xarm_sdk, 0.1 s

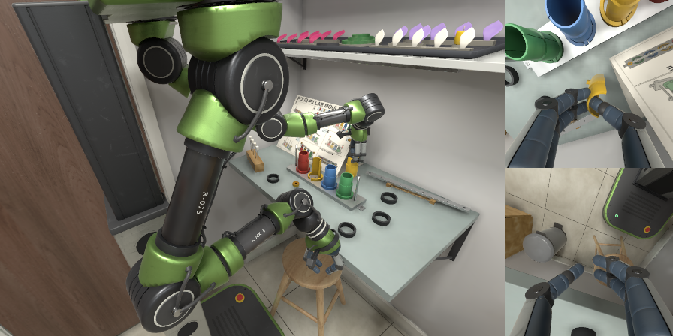R 271 -271 860, 10 -3 -99, -46 89 -7, 13, tips 0 -16 146, 12 14 147, -12 14 147. L 678 -41 972, -5 -8 -100, 52 85 -9, 0, tips 0 7 144, 12 -6 146, -12 -5 146. Base. Camera -102 -568 1484, 42 74 -52, 84 -53 -8
right.set_servo_cartesian([271.0, -271.1, 860.1, -176.1, 4.4, -152.5])
right.set_gripper_position(88)
right.move_thumb(0.0, -15.9, 145.8)
right.move_index(11.5, 14.1, 146.8)
right.move_middle(-11.5, 14.2, 146.5)
left.set_servo_cartesian([677.5, -41.4, 971.6, -174.7, 0.1, 148.7])
left.set_gripper_position(0)
left.move_thumb(0.0, 6.9, 144.2)
left.move_index(11.5, -5.5, 145.5)
left.move_middle(-11.5, -5.4, 146.2)
base.move(0.0, 0.0, 0.0)

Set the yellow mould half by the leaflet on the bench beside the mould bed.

right.set_servo_cartesian([271.2, -271.0, 860.1, -176.0, 4.5, -152.5])
right.set_gripper_position(85)
right.move_thumb(0.0, -15.8, 145.8)
right.move_index(11.5, 14.0, 146.4)
right.move_middle(-11.5, 14.3, 146.5)
left.set_servo_cartesian([677.7, -41.5, 972.5, -174.7, 0.1, 148.6])
left.move_thumb(0.0, -3.4, 139.0)
left.move_index(11.5, 1.6, 142.1)
left.move_middle(-11.5, 5.7, 141.3)
base.move(-0.1, 0.0, 0.0)
